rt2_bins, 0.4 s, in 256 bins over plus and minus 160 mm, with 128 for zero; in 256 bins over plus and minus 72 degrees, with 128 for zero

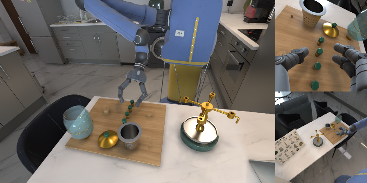R 787 -181 884, 77 0 -64, 24 -93 29, 58, tips 0 -41 177, 15 40 178, -15 40 178. Base. Camera 1258 101 1343, -72 -36 -59, -40 92 -7

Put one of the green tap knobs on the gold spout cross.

0 128 127 125 128 128 127 157 128 128 128 128 128 128 128 128 128 128 128 128
